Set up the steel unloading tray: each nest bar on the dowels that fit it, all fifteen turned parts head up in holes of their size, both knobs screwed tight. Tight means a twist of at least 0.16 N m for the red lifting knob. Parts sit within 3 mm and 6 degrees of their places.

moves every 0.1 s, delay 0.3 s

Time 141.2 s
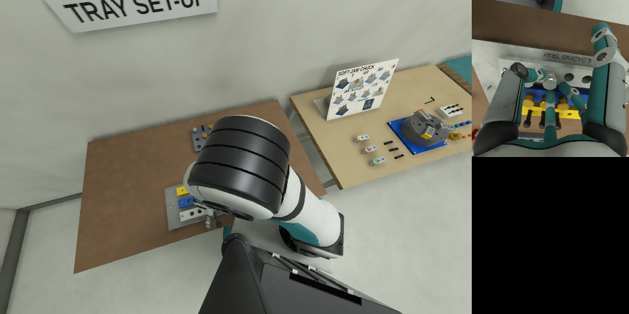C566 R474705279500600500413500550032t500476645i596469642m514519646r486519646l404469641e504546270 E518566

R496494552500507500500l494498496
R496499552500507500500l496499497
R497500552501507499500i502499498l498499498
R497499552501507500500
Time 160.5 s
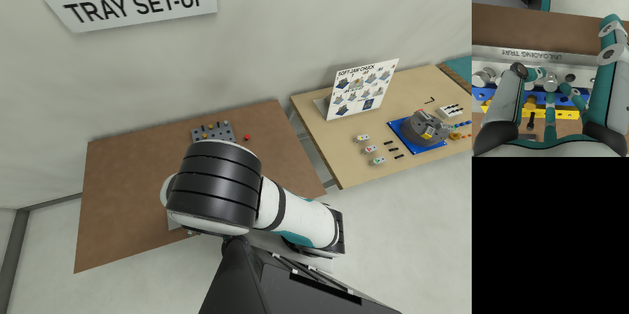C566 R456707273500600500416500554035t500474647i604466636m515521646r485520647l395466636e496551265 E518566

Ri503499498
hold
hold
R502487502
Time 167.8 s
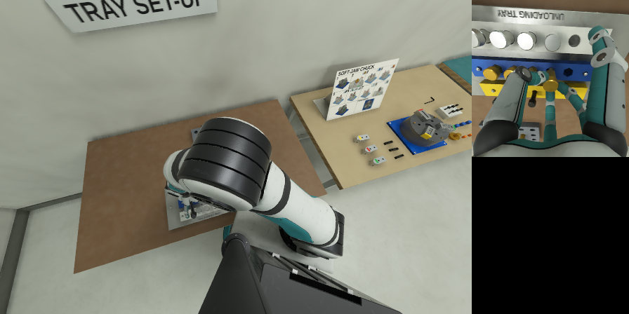C566 R451702289501600500418501558021t500482645i589471645m511516646r489515646l411471645e499550272 E518566

R500499501
R500500502
R501501501
R501503500
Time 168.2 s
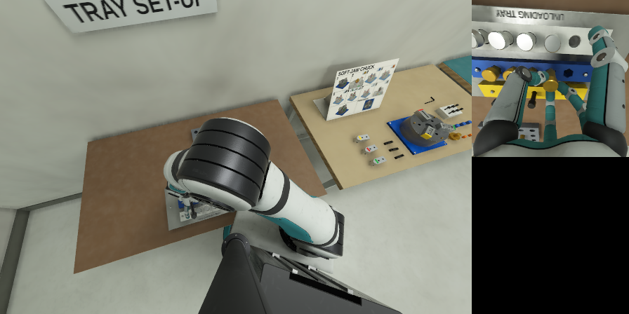C566 R451702289500600500418500558021t500482645i589471645m511516646r489515646l411471645e499550272 E518566

R501504500
R501504500
R501504500
R501504500
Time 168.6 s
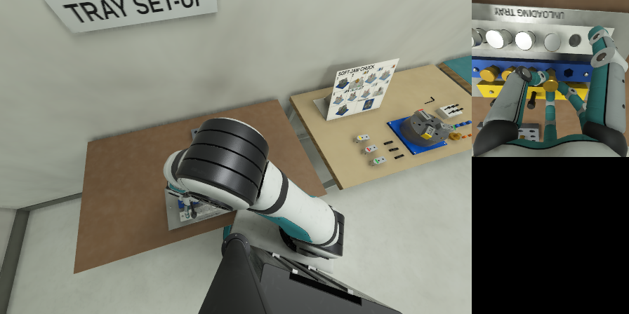C566 R451703289500600500418500558021t500482645i589471645m511516646r489515646l411471645e498552273 E518566

R501503500
R501503500
R501504500
R501505500t500514492m492488492r509488492
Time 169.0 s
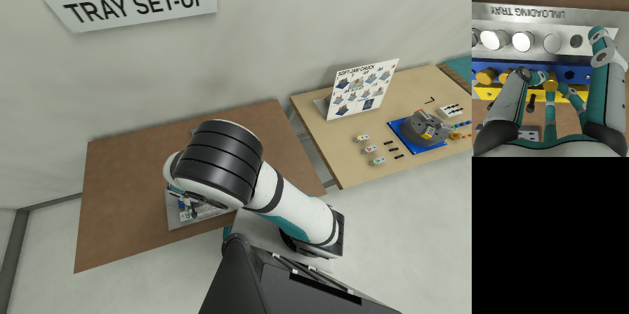C566 R451706289500600500418500558021t500482645i589471645m511516646r489515646l411471645e497553273 E518566

R501503500t500506497m497495497r504495497
Rt500499500m500501500r500501500
R501500500m500501500
Rm500501500r499501500
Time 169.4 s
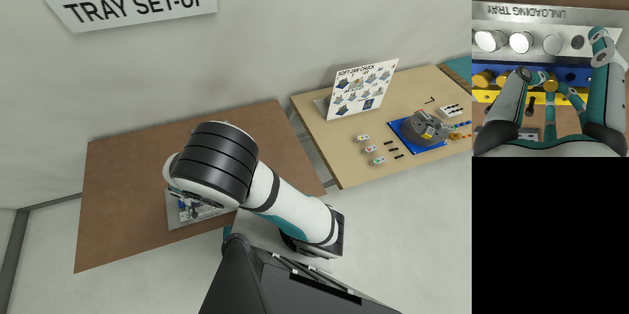C566 R451708289500600500418500558021t500482646i589471645m511516646r489515646l411471645e495554274 E518566

Rt500500499
Rt500498500m501502500r499502500
Rt500497500m502503500r498503500
Rr498502500
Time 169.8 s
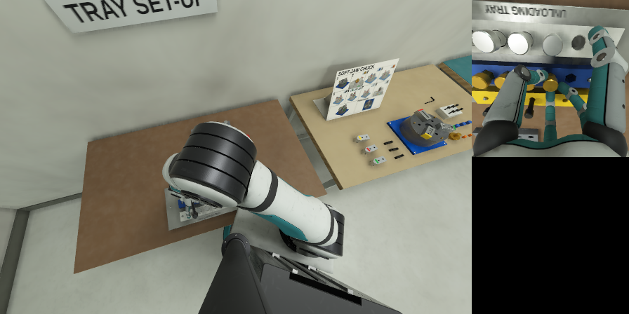C566 R451708289500600500418500558025t500480646i589471645m512517646r488517646l411471645e495555274 E518566

R501498500t500498500i507498497m501501500r498502500l493498497
R501487501t500498500i515495491m501501500l485495491
R502473503i516495490l484495490
R502468515i513496491l487496491
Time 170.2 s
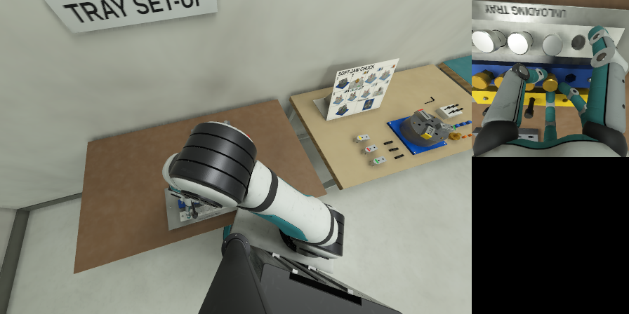C566 R451708289500600500418500558031t500477646i589471645m514520646r486519646l411471645e495555274 E518566

R501470531500501500500t500499500i510497493r500501500l490497492
R500480544i507498494
R500491551500502500500l496499496
R500498553
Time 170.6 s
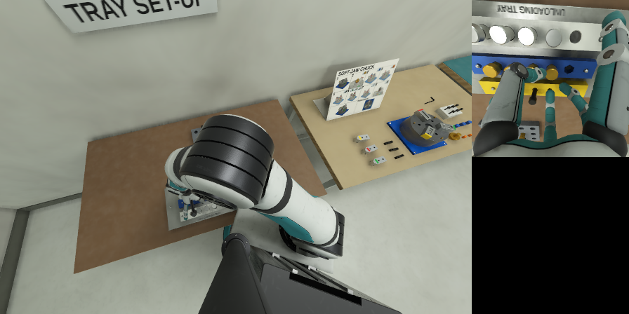C566 R451699292500600500418500558034t500475646i605466635m514520646r485520646l394466635e501549274 E518566

R500499553500502500500l498499499
R500499552
R501499552501501500500
R501499552501502500500
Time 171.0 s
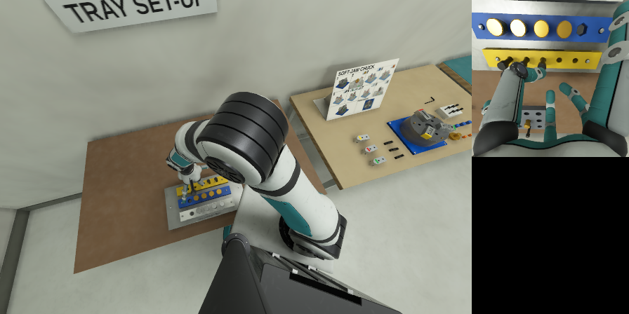C566 R451694313500600500420500559034t500475646i612464630m514520646r485521646l388464630e505550282 E518566

R500499552
R500499552501501500500
R500499552501502500500
R500499551
